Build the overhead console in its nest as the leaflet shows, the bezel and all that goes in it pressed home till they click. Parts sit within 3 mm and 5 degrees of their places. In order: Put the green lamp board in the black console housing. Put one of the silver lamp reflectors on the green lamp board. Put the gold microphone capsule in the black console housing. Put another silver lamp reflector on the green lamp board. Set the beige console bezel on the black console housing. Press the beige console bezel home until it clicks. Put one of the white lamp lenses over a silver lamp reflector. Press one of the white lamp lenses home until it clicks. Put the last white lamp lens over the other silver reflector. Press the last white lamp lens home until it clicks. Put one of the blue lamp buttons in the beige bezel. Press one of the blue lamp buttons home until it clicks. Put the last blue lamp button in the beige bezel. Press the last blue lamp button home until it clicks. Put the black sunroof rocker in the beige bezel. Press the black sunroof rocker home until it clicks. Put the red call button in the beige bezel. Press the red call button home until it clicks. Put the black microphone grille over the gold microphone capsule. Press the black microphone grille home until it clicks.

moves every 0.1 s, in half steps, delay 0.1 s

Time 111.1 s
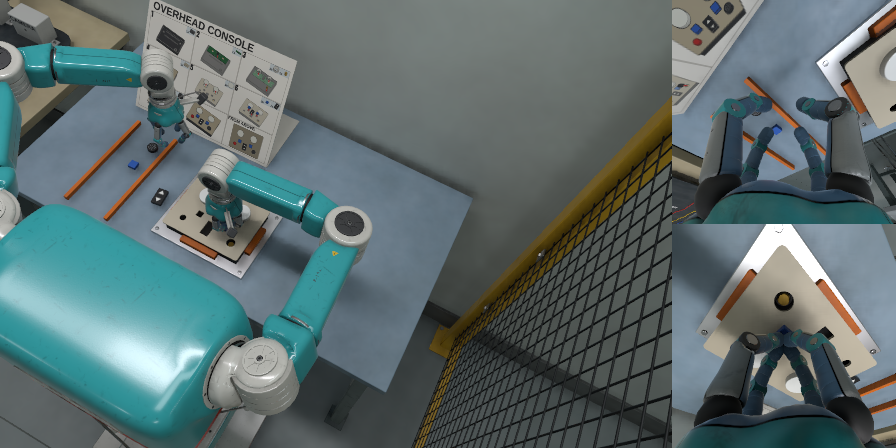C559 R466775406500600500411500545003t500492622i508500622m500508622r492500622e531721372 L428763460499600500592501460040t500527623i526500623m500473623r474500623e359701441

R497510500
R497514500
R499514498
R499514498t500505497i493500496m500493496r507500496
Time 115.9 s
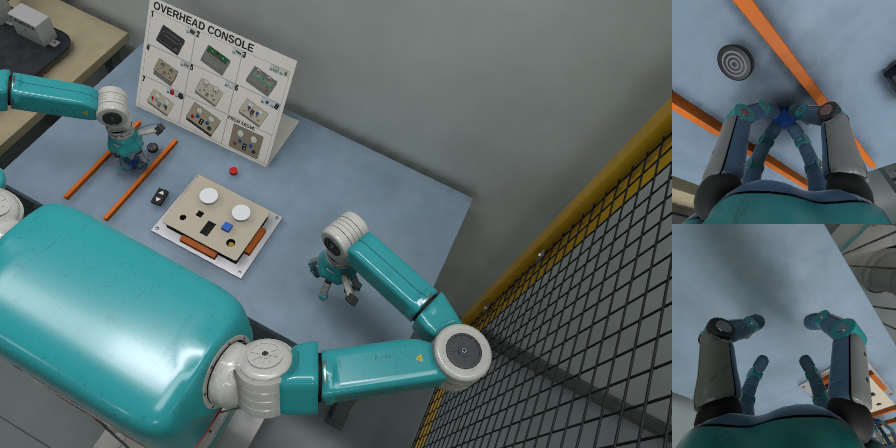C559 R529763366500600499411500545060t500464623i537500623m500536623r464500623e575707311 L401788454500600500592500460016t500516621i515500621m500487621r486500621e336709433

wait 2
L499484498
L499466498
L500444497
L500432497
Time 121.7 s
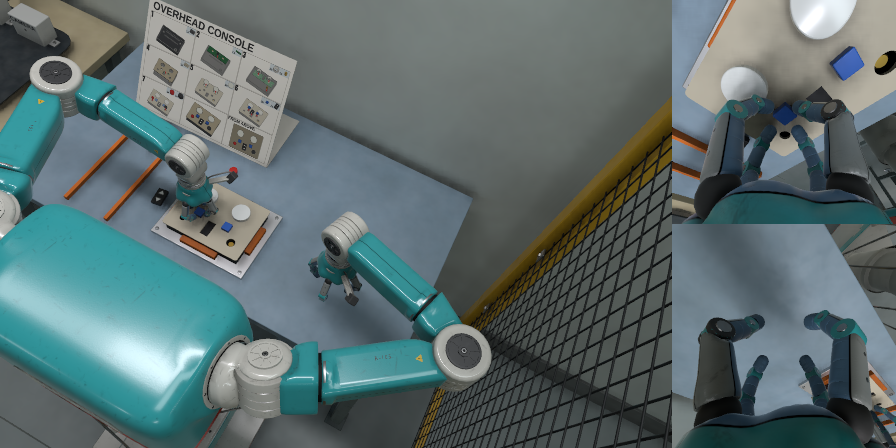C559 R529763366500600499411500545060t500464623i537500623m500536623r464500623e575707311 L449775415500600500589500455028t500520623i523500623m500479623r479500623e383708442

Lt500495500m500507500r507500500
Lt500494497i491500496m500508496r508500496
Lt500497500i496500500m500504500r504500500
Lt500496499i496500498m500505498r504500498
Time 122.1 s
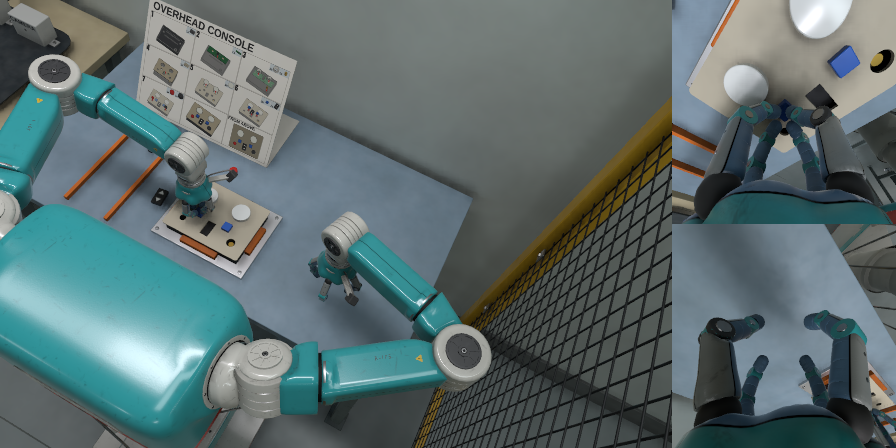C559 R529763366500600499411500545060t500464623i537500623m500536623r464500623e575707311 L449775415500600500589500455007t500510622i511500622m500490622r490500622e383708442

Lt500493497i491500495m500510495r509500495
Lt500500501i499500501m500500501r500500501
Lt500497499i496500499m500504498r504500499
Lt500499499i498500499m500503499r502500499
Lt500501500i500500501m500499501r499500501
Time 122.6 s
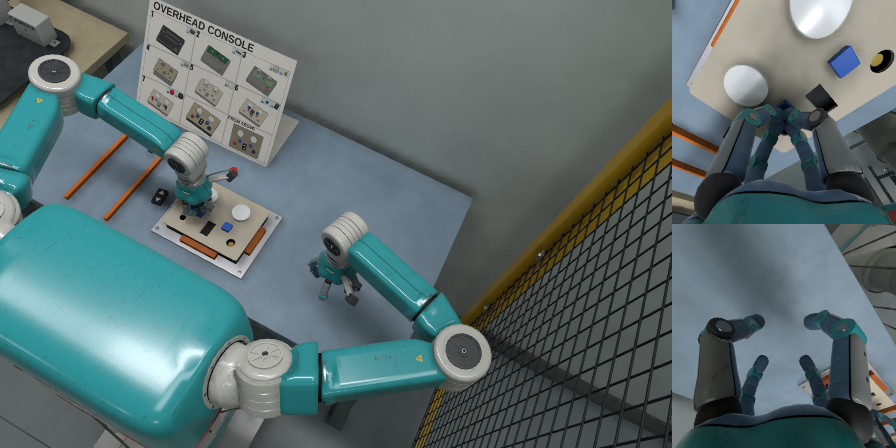C559 R529763366500600499411500545060t500464623i537500623m500536623r464500623e575707311 L449775415500600500589500455002t500508622i508500622m500492622r492500622e383708442

Li501500501r499500501
hold
L502504499
L502510499
L502514499
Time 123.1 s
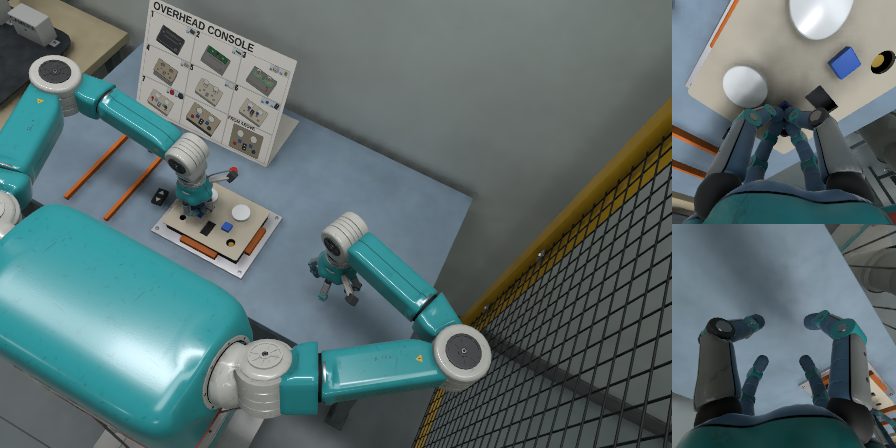C559 R529763366500600499411500545060t500464623i537500623m500536623r464500623e575707311 L449776415500600500589500455005t500509623i509500623m500491623r491500623e383709442

L499516498
hold
L500514500
hold
hold
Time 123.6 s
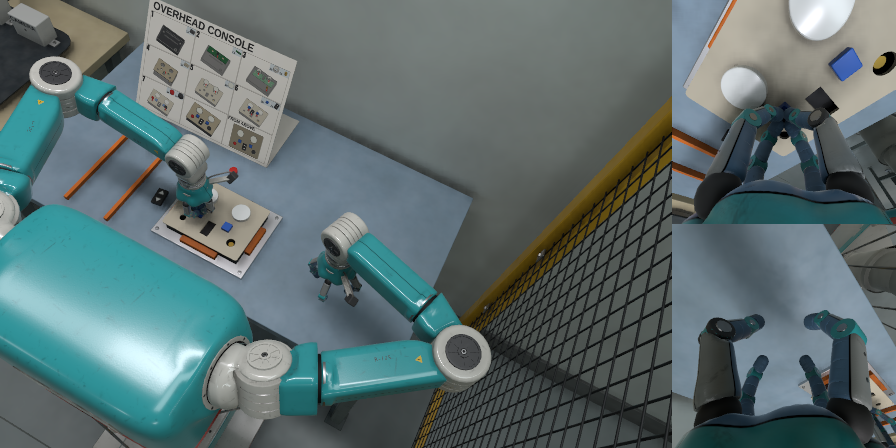C559 R529763366500600500411500545060t500464623i537500623m500536623r464500623e575707311 L450776415500600500589500455005t500509623i509500623m500491623r491500623e383709442

L500500500t500510501i510500501m500490500r490500501
L500486500t500521500i521500500m500479499r479500500
L497470500t500531499i531500499m500469499r469500499
R499496498502500499500 L491462502502498499500t500520499i521500499m500479500r479500499
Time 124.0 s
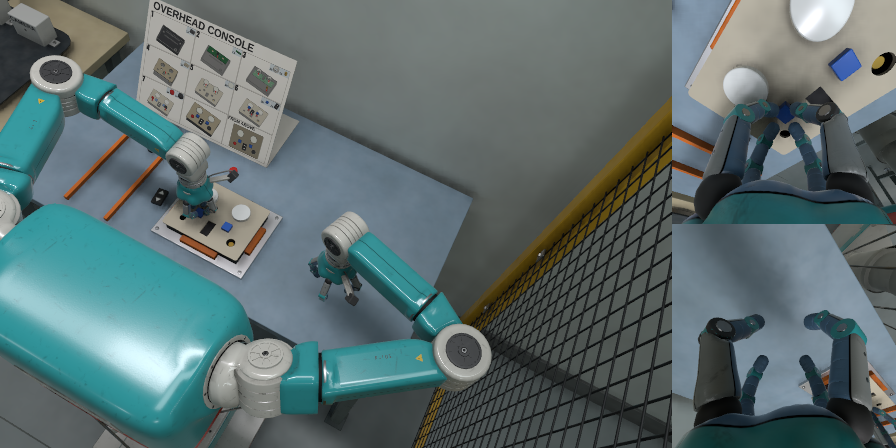C559 R529763367500600499411500545060t500464623i537500623m500536623r464500623e575707311 L449774415500600500589500455040t500528623i526500623m500474623r474500623e383708442

L477462510500496500500t500508500i510500500m500489501r490500500
R499498498 L464464519500494500500m500498501
L456474522500494500500e449474500
L452482526500494500500t500499500m500501500
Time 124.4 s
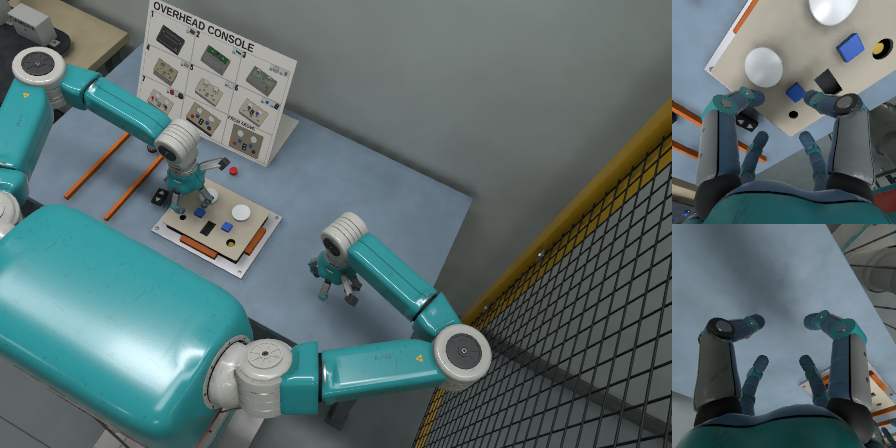C559 R529763367500600500411500545060t500464623i537500623m500536623r464500623e575707310 L443767419500600500591500459059t500536623i536500623m500464623r464500623e375703442

L450490524500496500500
L447496527500496500500
L448502528500496500500
L452508526500494500500
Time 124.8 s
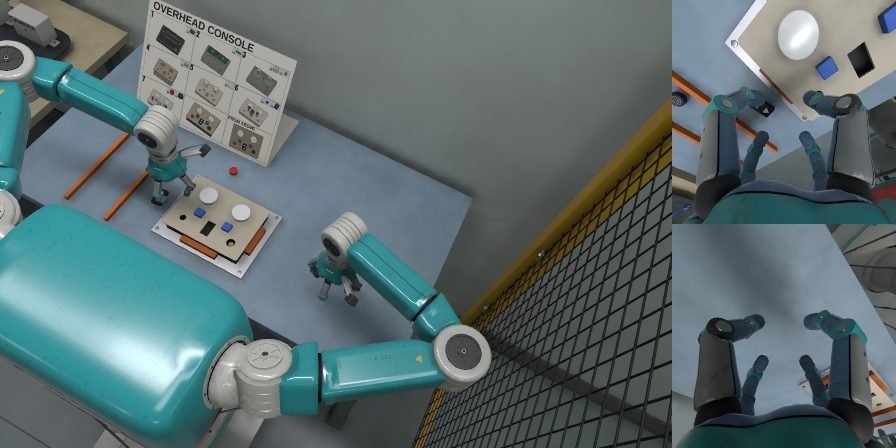C559 R529763366500600500411500545060t500464623i537500623m500536623r464500623e575707310 L432766425501600500592500462058t500536623i536500623m500464623r464500623e361701441

L455518523500494500500
L458528521500494500500
L468534515
L482536509501496502500
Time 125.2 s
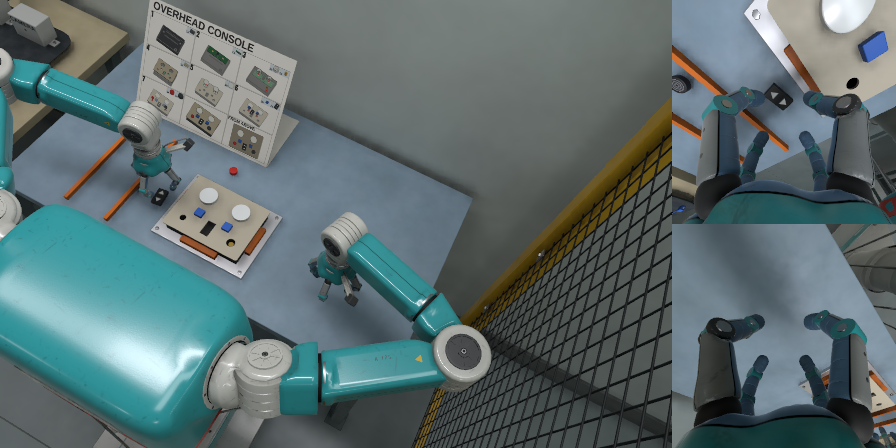C559 R529763366500600500411500545060t500464623i537500623m500536623r464500623e575707310 L423772430501600500594499465058t500536623i536500623m500464623r464500623e352704439

L492530503501496502500
L497522500500496500500
L497510500
hold
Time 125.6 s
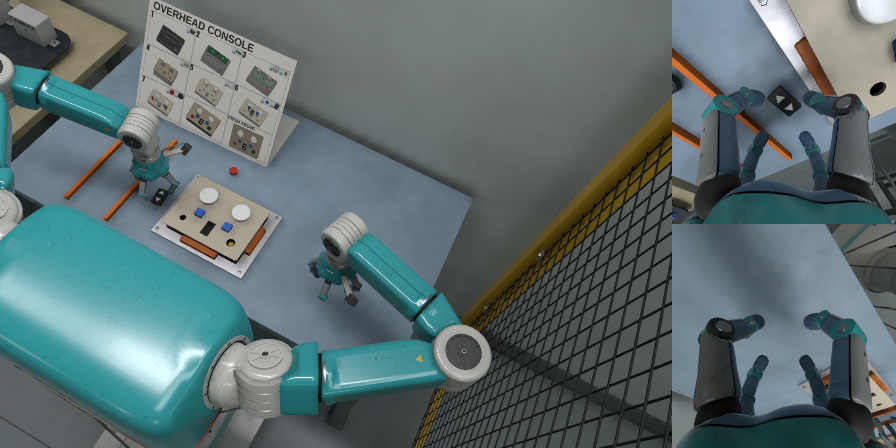C559 R529763366500600500411500545060t500464623i537500623m500536623r464500623e575707310 L422778431500600500595500468058t500536623i536500623m500464623r464500623e352707440

L499498498
hold
L500502497t500497500i497500500m500503500r503500500
L500518497t500496499i494500499m500506499r506500499
L500536497500498500500t500497500i497500500m500503500r503500500
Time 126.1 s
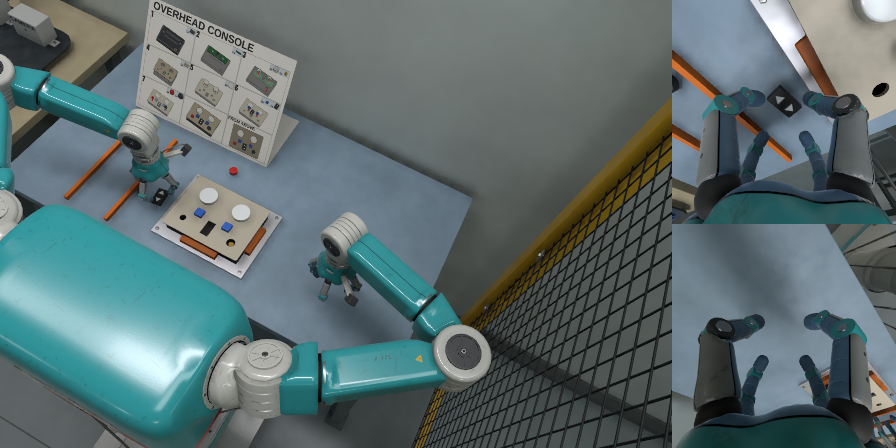C559 R529763366500600500411500545060t500464623i537500623m500536623r464500623e575707310 L422780431500600500595500468054t500534623i534500623m500466623r466500623e352708440

L499540498t500496499i493500498m500507498r507500498
L499534498t500501500i500500501m500500501r500500501
L499522498t500501501i501500501m500498501r499500501
L499512498i503500501m500497501r497500501
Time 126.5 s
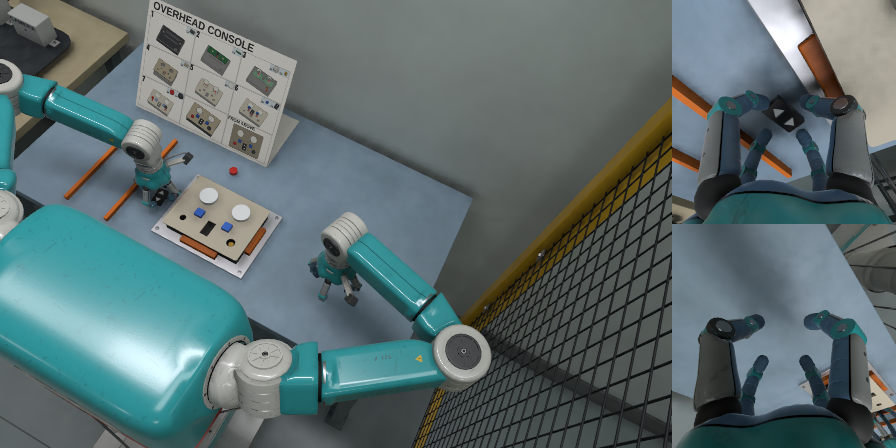C559 R529763366500600500411500545060t500464623i537500623m500536623r464500623e575707310 L422787430500600500595500469050t500533623i531500623m500469623r469500623e353713440

hold
hold
Lt500496500i495500500m500505500r505500500
Lt500495500m500506500
Lt500495500i495500500r505500500
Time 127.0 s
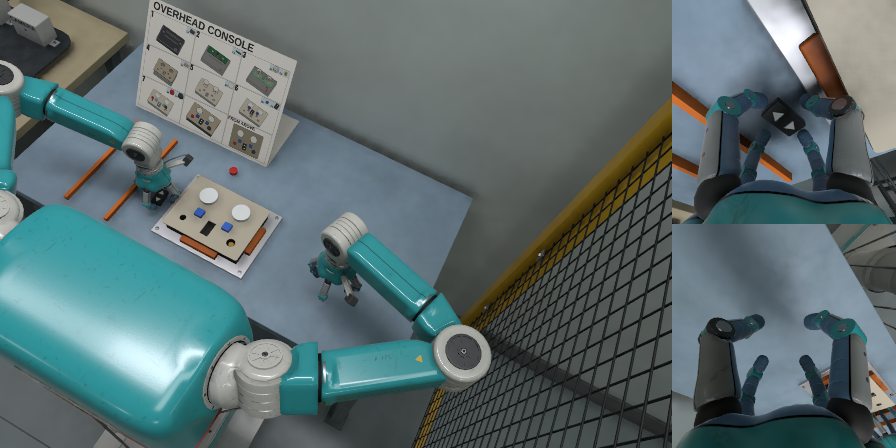C559 R529763366500600500411500545060t500464623i537500623m500536623r464500623e575707310 L422788431500600500595500469047t500530623i531500623m500470624r469500623e353713440

Lt500495500i495500500m500506500r505500500
Lt500495500i499500500m500506500r501500500
Lt500495500m500506500
Lt500495500m500506500
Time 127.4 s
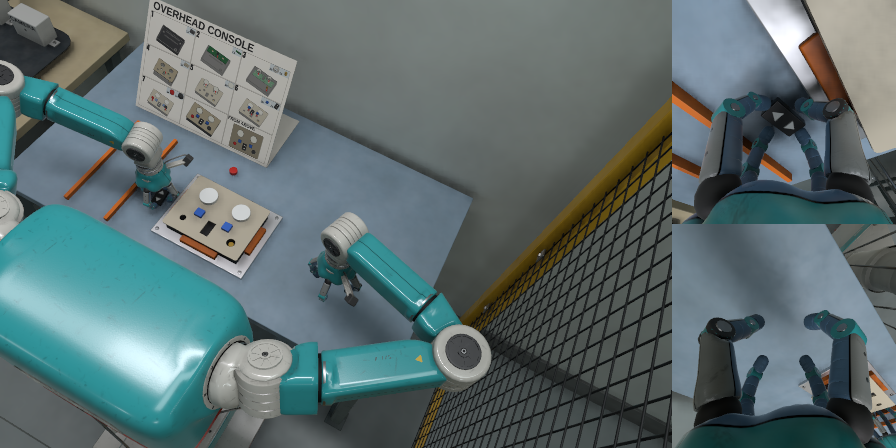C559 R529763366500600500411500545060t500464623i537500623m500536623r464500623e575707310 L422788430500600500595500469034t500523623i528500624m500476624r472500624e353713440

Lt500495500m500506500
Lt500495500m500506500
Lt500495500
Lt500497498i494500498m500506497r506500498
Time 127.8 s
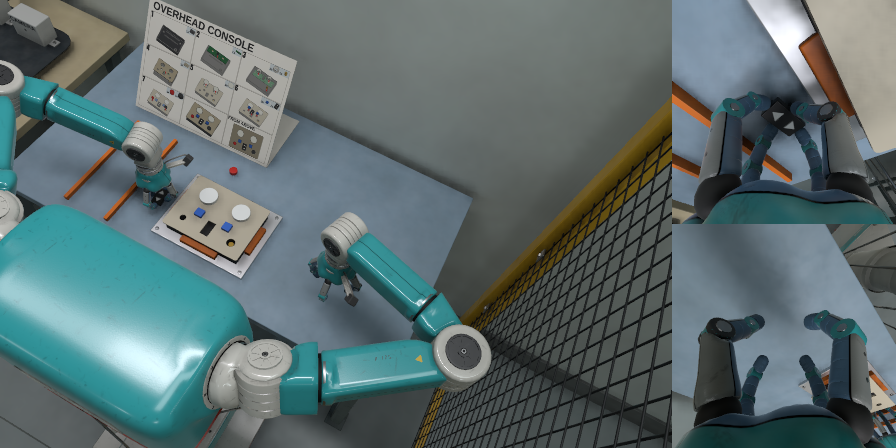C559 R529763366500600500411500545060t500464623i537500623m500536623r464500623e575707310 L422788430500600500595500469024t500518624i528500624m500481624r472500624e353713440

Lt500492496i486500495m500514493r514500495
Lt500487492i479500491m500521488r521500491
Li479500491r521500491
Lt500487493
Li480500492r520500492
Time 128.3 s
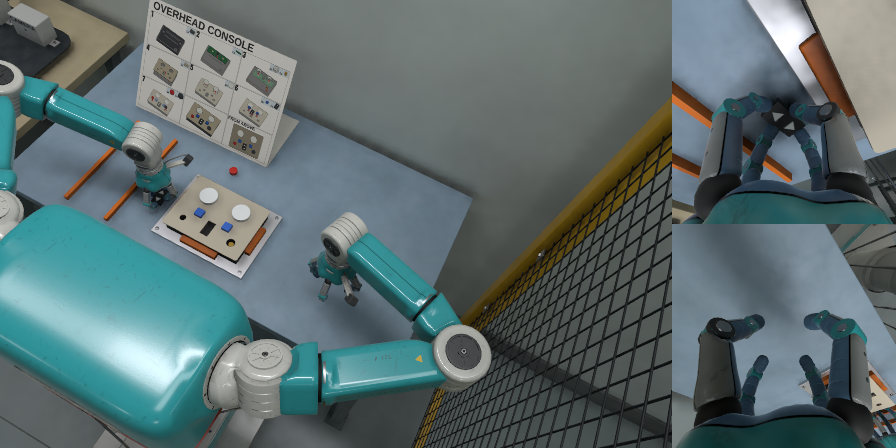C559 R529763366500600500411500545060t500464623i537500623m500536623r464500623e575707310 L422788431500600500595500469021t500517622i526500623m500482623r474500623e353713440

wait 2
L500484500
L500466500e497476500
L500444497e497460500
L500432497e492460496
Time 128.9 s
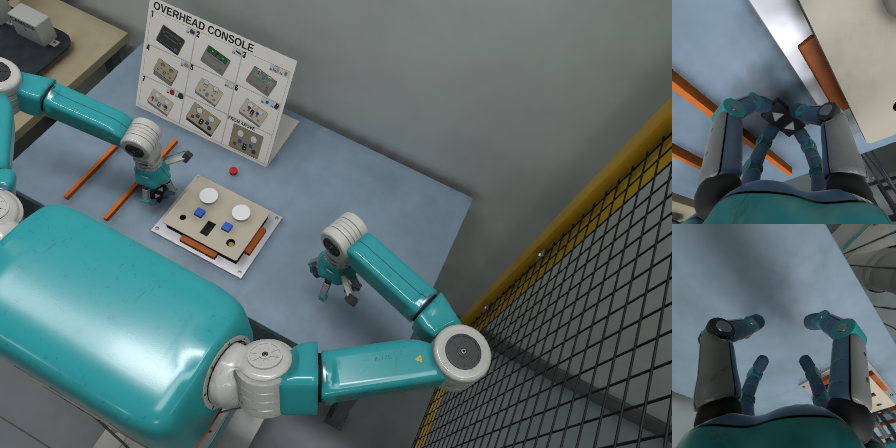C559 R529763366500600500411500545060t500464623i537500623m500536623r464500623e575707310 L422782431500600500595500469021t500517622i526500623m500482623r474500623e353708440

L499452498
L499482498
hold
hold
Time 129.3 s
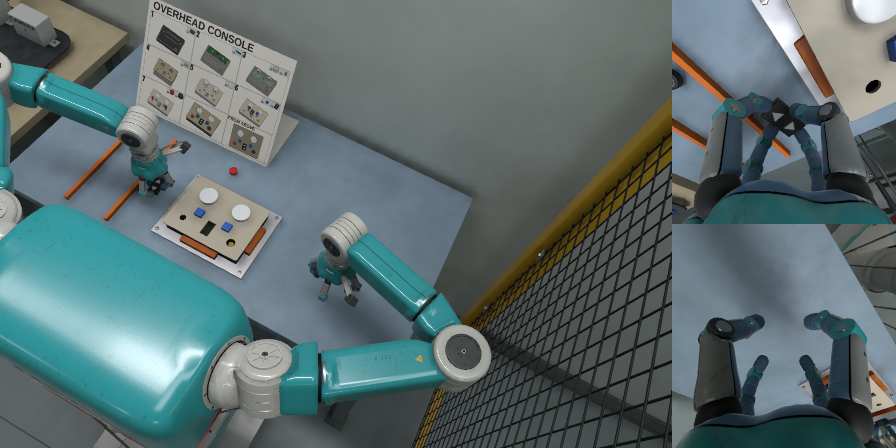C559 R529763366500600500411500545060t500464623i537500623m500536623r464500623e575707310 L422776431500600500595500469021t500517622i526500623m500482623r474500623e352705439

L507476492500502500500
L518454483500506500500
L541452468500506500500
L562462453500506500500
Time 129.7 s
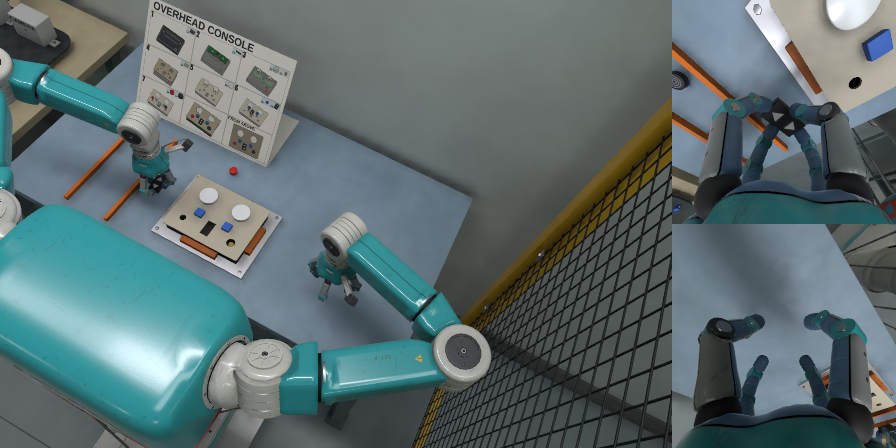C559 R529763366500600500411500545060t500464623i537500623m500536623r464500623e575707310 L427769427500600500594500466021t500517622i526500623m500482623r474500623e356702440

L575478443500508500500
L576490442500508500500
L578500440500508500500e599500503
L576506442500508500500e603502494
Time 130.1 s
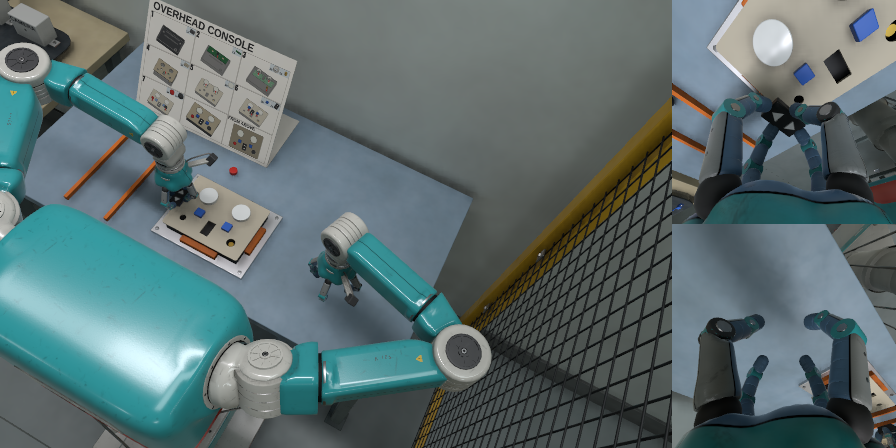C559 R529763366500600500411500545060t500464623i537500623m500536623r464500623e575707311 L443766414500600500592500460021t500517622i526500623m500482623r474500623e377702442

L566516448500508500500e586518493
L552526456500508500500e568522492
L530534473499506498500
L516532488500504497500
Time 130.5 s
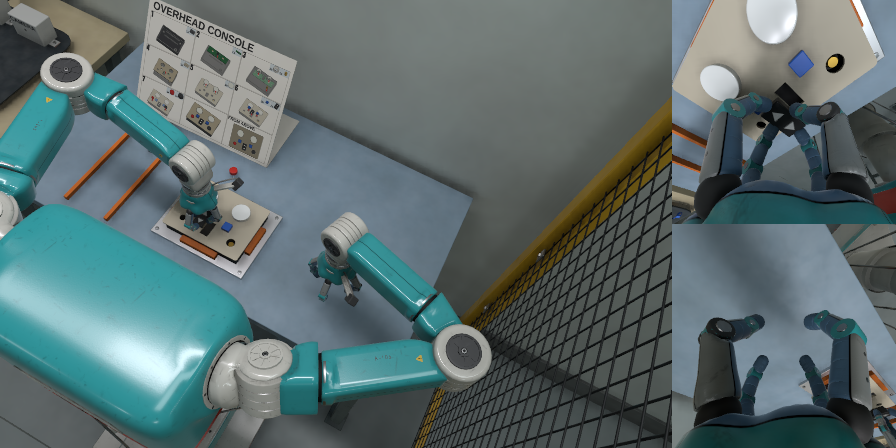C559 R529764366500600500411500545060t500464623i537500623m500536623r464500623e575707310 L455772405500600500589500455021t500517622i526500623m500482623r474500623e392706440

L505518493
L500504497
hold
hold
L498504501
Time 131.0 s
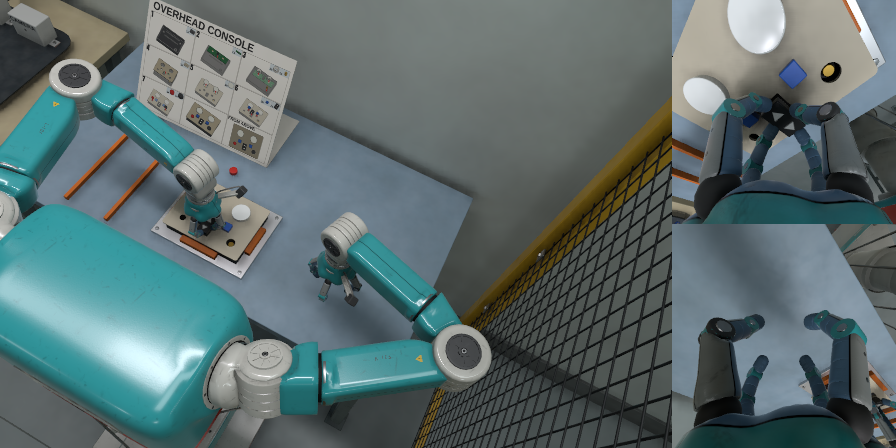C559 R529763366500600500411500545060t500464623i537500623m500536623r464500623e575707310 L456775405500600500589500454021t500517622i526500623m500482623r474500623e393708440

L500512503500500503500
L498512501
L499508498
L499506498
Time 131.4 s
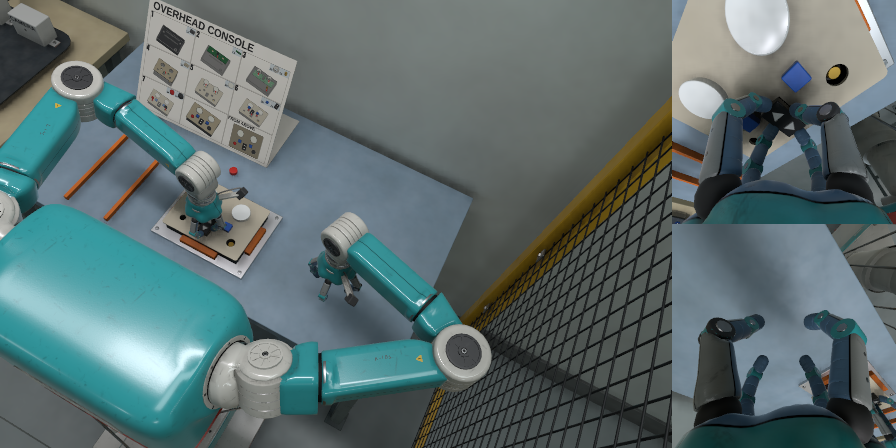C559 R529763366500600500411500545060t500464623i537500623m500536623r464500623e575707310 L455777405499600500589501454021t500517622i526500623m500482623r474500623e394710440

L499506498
L499504498
hold
hold
Lt500494497i490500497m500511495r510500497
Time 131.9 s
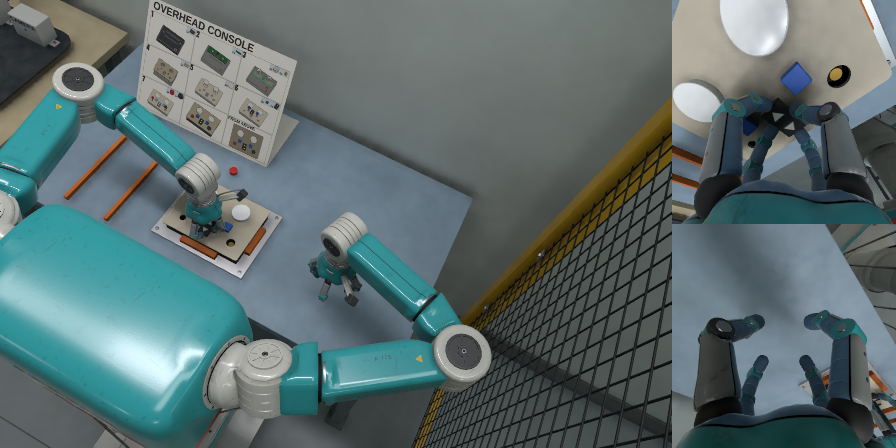C559 R529763366500600500411500545060t500464623i537500623m500536623r464500623e575707310 L455778405499600500589500454023t500518623i527500623m500482623r473500623e394710440

Lt500501500i499500500m500501500r501500500
Lt500501500i501500500m500499500r499500500
Lt500502500i503500500m500497500r498500500
Lt500503500i503500500m500496500r497500500
Lt500511500i508500500m500488500r492500500
Lt500514500i509500500m500486500r490500500
Lt500511500i509500500m500486499r494500500
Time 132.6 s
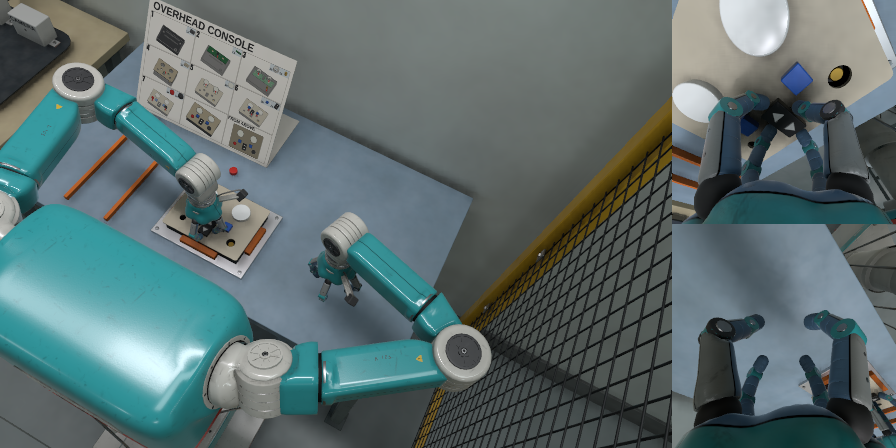C559 R529763366500600500411500545060t500464623i537500623m500536623r464500623e575707310 L455779405499600500589501454038t500526623i532500623m500475623r467500623e394710440

Lt500505500i507500500m500492499r499500500
Li506500500m500498500r503500500
hold
Li501500500
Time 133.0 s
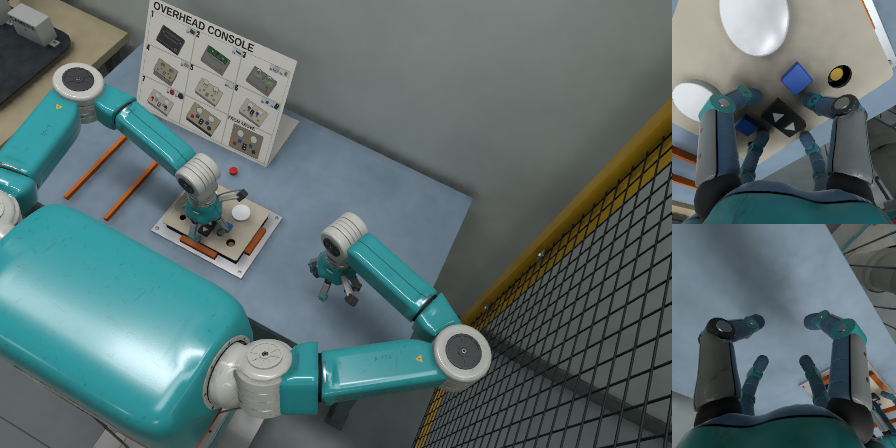C559 R529763366500600500411500545060t500464623i537500623m500536623r464500623e575707310 L455779405499600500589501454055t500534623i540500623m500465623r465500623e394710440

Li498500500
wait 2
L500482500
L499470498502500499500t500496500i496500500m500504500r504500500
L500476497t500489500i488500500m500512500r512500500
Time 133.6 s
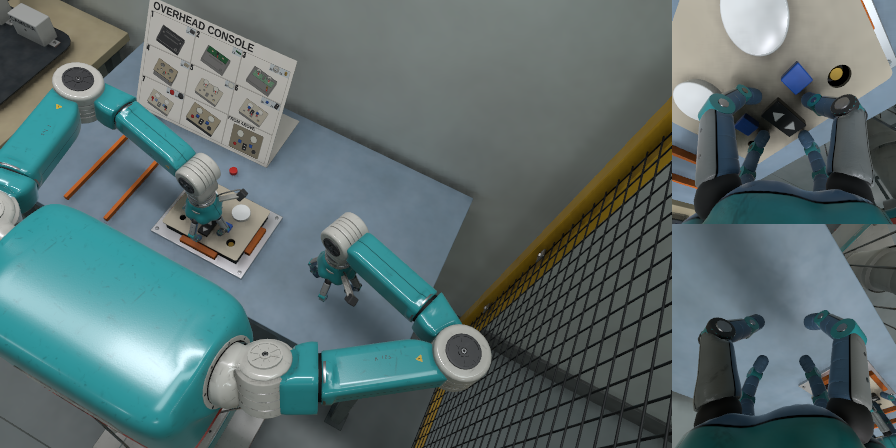C559 R529763366500600500411500545060t500464623i537500623m500536623r464500623e575707310 L455777405499600500589501454054t500534623i539500623m500466623r466500623e393708440

Lt500489500i488500500m500512500r512500500
Lt500493500i488500500m500507500r508500500
Lt500495500i489500500m500505500r506500500
Lt500497499i496500499m500506498r506500498
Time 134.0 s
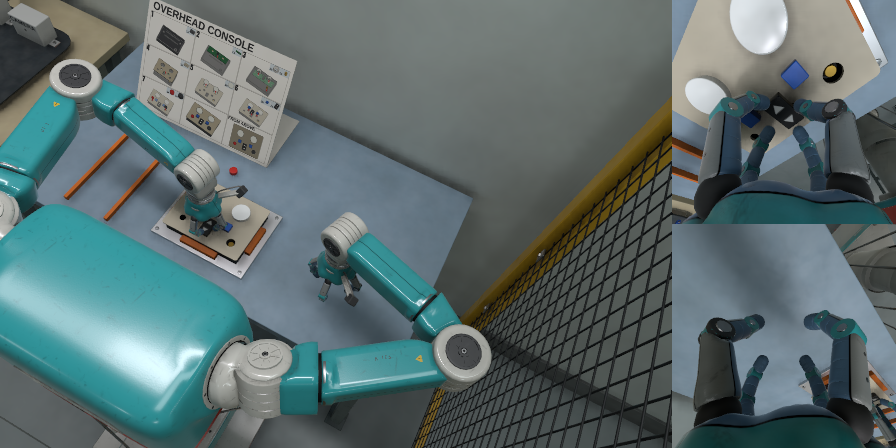C559 R529763366500600500411500545060t500464623i537500623m500536623r464500623e575707310 L456775405500600500589500454032t500523623i527500623m500477623r477500623e394708440

Lt500498500i498500500m500503500r502500500
Lt500498499i496500498m500504498r504500498
Lt500493498i489500496m500510496r510500496
Lt500499500i499500500m500501500r501500500
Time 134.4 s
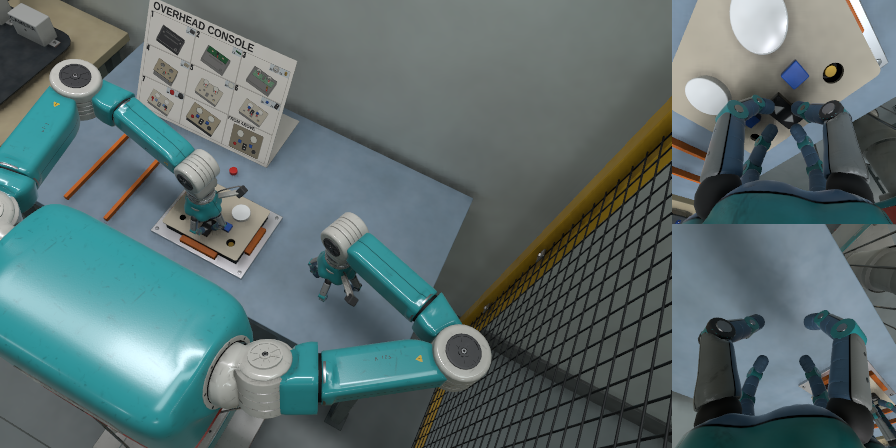C559 R529763366500600500411500545060t500464623i537500623m500536623r464500623e575707310 L456775405500600500589500454024t500519622i521500622m500481622r482500622e394708440

Lt500496499i495500499m500506498r506500498
Lt500504502i503500503m500494503r494500503
Lm500495502
Lr494500502
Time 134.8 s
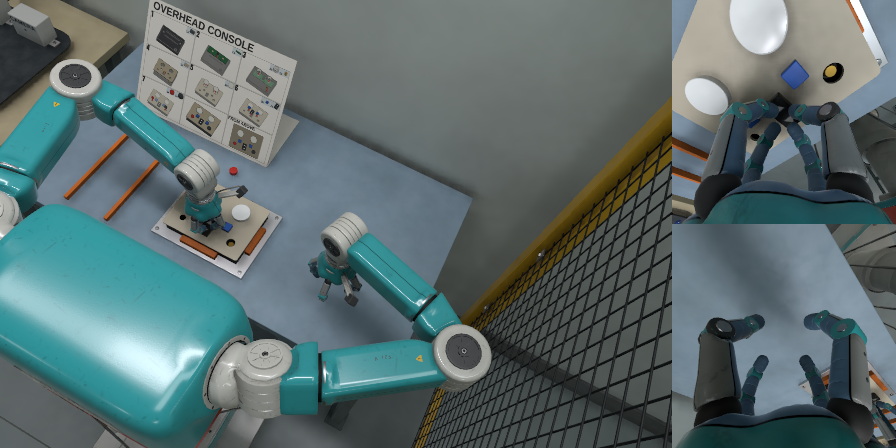C559 R529763366500600500411500545060t500464623i537500623m500536623r464500623e575707310 L456775405500600500589500454020t500518622i518500622m500484622r484500622e394708440

L498504501
L498510501i501500500
L499516498
L500520497
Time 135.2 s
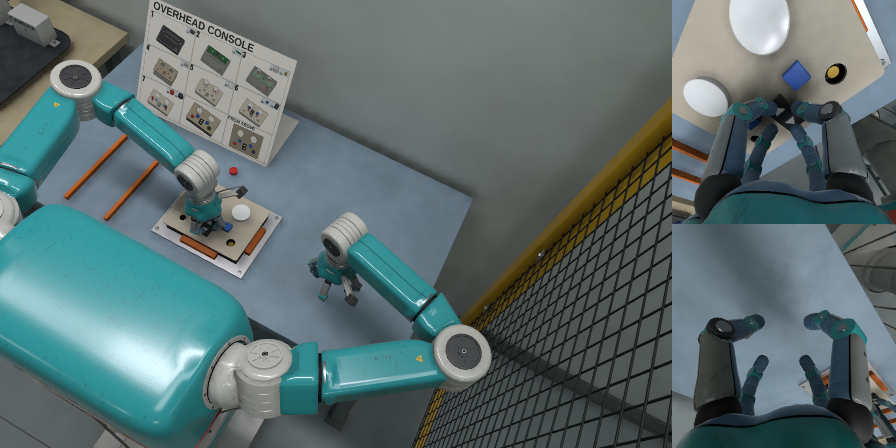C559 R529763366500600500411500545060t500464623i537500623m500536623r464500623e575707310 L456776405500600500589500454026t500520623i519500623m500480623r480500623e393709440

L499520498
hold
Lr500500502
hold
L499514498t500505500i506500502m500495500r495500502
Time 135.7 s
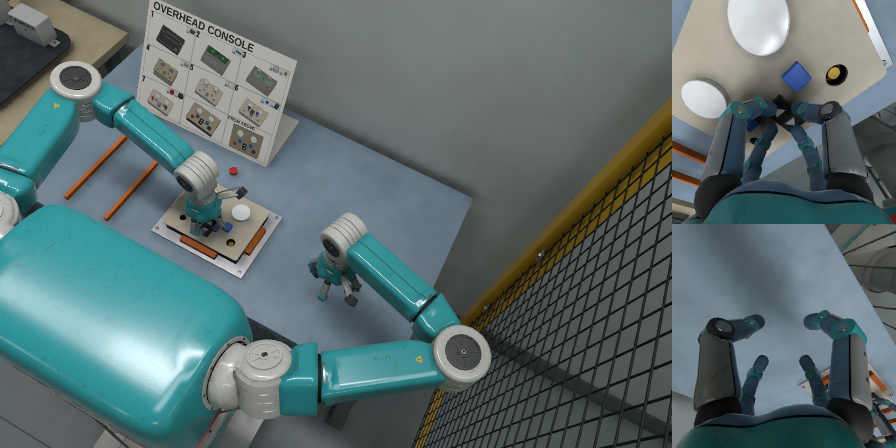C559 R529763366500600500411500545060t500464623i537500623m500536623r464500623e575707310 L456777405500600501589500454026t500520623i520500622m500480623r480500622e393709440

L499500498t500507500i509500502m500493500r492500503
L500482500i511500502r490500503
L502462509i511500502r489500503
L503450520i503500500r497500500
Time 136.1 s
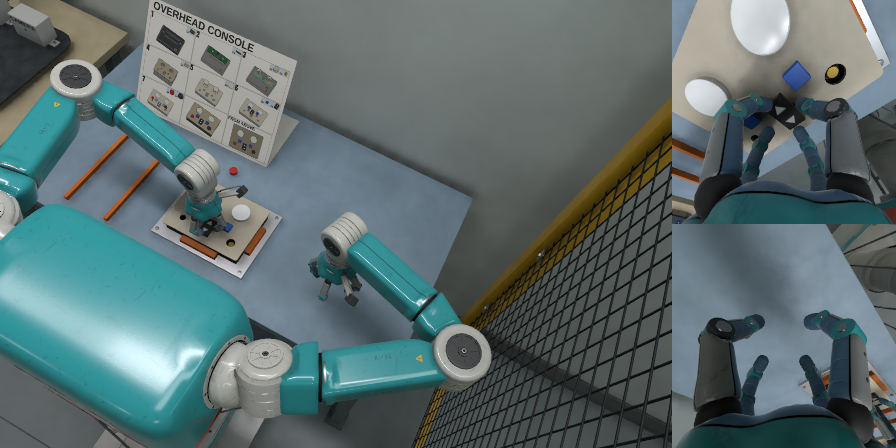C559 R529763367500600500411500545060t500464623i537500623m500536623r464500623e575707311 L456773406500600500589500454039t500527623i529500624m500474623r472500625e393707440

L509456549i498500499r501500499
L514468576
L517480589r502500499
L517490592
